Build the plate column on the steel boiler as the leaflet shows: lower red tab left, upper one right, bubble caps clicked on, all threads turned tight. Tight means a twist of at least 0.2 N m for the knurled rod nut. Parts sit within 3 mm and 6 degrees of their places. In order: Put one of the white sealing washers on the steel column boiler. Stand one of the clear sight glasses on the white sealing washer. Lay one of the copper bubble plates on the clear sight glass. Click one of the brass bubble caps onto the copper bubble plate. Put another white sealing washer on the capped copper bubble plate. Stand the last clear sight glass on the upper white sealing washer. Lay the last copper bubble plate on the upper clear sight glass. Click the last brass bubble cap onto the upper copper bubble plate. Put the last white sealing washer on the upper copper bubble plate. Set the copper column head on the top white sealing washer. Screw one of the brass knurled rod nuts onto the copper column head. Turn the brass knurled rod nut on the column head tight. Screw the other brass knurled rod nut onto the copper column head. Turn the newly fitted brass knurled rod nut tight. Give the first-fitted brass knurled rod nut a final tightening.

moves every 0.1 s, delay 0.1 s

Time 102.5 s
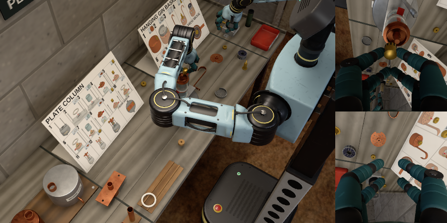C555 R566779566478594525404474514021t519481631i519519631m481519631r481481631e654723551 L520769494509596526405501532014t518514631i519484631m481494628r481506628e502716404

L497503500
hold
hold
hold
hold
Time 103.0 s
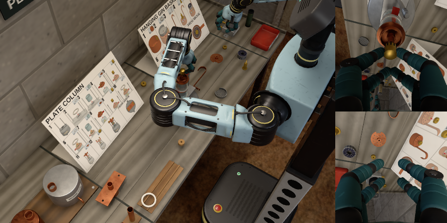C555 R566779566478594525404474514021t519481631i519519631m481519631r481481631e654722551 L518770495509596526405500532014t518514631i519484631m481494628r481506628e502716404

hold
L501499498
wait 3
L500500497
L499501497
L499503497
L499505497
L500508498
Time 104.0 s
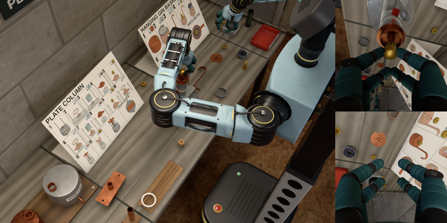C555 R566779566478594525404474513021t519481631i519519631m481519631r481481631e654722551 L518771494509596526405500532014t518514631i519484631m481494628r481506628e502717404

L500509498i499517493
L501510498
L501510498
Li499518493
L500505499i499518493
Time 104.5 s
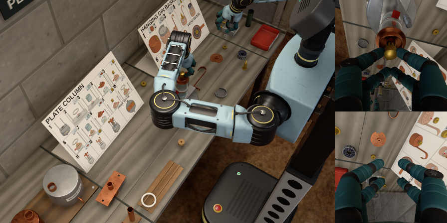C555 R566779566478594525404474513021t519481631i519519631m481519631r481481631e654722551 L518775494509596526405500532014t518514631i519484631m481494628r481506628e502718404

Li499518493
Lt500490497i499517493
Li499517493
Li499517493
Li499517493
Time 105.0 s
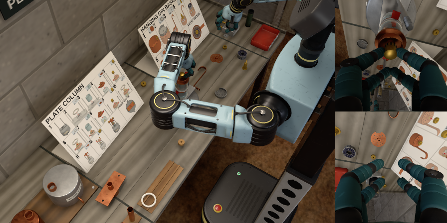C555 R566779566478594525404474513021t519481631i519519631m481519631r481481631e654722551 L518776494509596526405500532014t518514631i519484631m481494628r481506628e502719404

Li499517493
Lt500493497i499513495m500505498r500495498
Lt500497499i500505498m500502499r500498499
Lt500501500i500499500m500499500r500501500
Lt500503500i500497500m500497500r500503500
Lt500505500i500495500m500495500r500505500
Lt500506500i500494500m500491502r500510502
Li500496500m500490502r500511502
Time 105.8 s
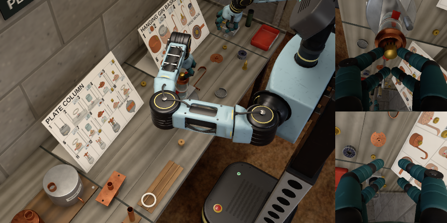C555 R566779566478594525404474513021t519481631i519519631m481519631r481481631e654722551 L518776494509596526405500532022t518518631i519480631m481490628r481509628e502719404

Lt500502500i500500501m500491502r500509502
L501498498i500502500m500494502r500506502
L501494498
L501489499m500498501r500502501
L501485499
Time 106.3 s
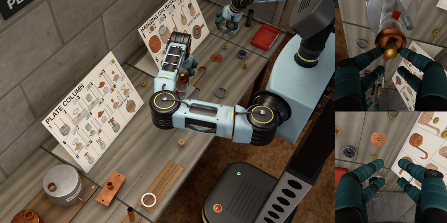C555 R566779566478594525404474513021t519481631i519519631m481519631r481481631e654722551 L518775494509596526405500532026t518521631i519479631m481480631r481520631e502718404

L501484499
L501488499
hold
hold
Lt500494500i500505500m500505500r500495500
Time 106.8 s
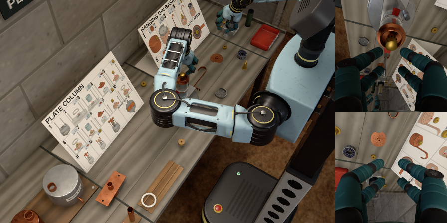C555 R566779566478594525404474514021t519481631i519519631m481519631r481481631e654722551 L518770494509596526405500532026t518521631i519479631m481480631r481520631e502717404

hold
Lt500494500i500505500m500505500r500495500
Lt500494500i500505500m500505500r500495500
Lt500494500i500505500m500505500r500495500
Li500505500m500505500r500495500
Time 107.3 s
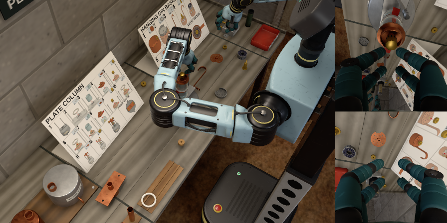C555 R566779566478594525404474513021t519481631i519519631m481519631r481481631e654722551 L518770494509596526405500532012t518513631i519485631m481485631r481514631e502717404

Lt500499500i500503500m500502500r500498500
Lt500494498i500508497m500509497r500491497
Lt500499500i500501500m500501500r500499500
L500502498t500494498i500507497m500508497r500492497
L500504498t500502500i500499501m500498501r500502501
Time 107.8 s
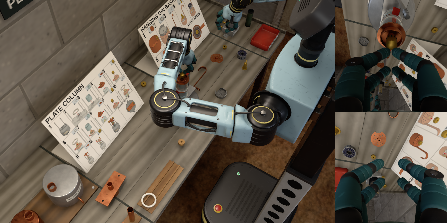C555 R566779566478594525404474513021t519481631i519519631m481519631r481481631e654722551 L518770494509596526405500532000t518508631i519491630m481492630r481508630e502717404

L500507498t500502500
L501509499t500503501
L501510499
L501510499
Li500499501
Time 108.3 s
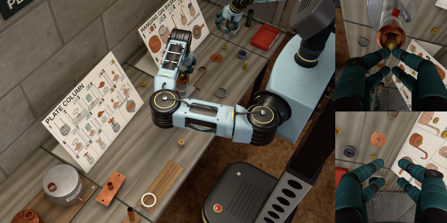C555 R566779565478594525404474513021t519481631i519519631m481519631r481481631e654722551 L519772494509596526405500532001t518509631i519491630m481491631r481509631e502718404

L500509499t500506501i500493501m500494500r500506500
L500504499t500508501i500492501
L500500499t500508501i500490502
L500491499t501506501
L501487498t501502500
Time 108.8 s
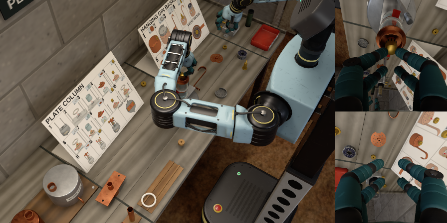C555 R566779566478594525404474513021t519481631i519519631m481519631r481481631e654722551 L518773494509596526405500532015t518516631i519485631m481485631r481515631e502718404

Lt500499500i500499500
L501493498i500502499
Lt500498499
Lt500499500
Lt500499500
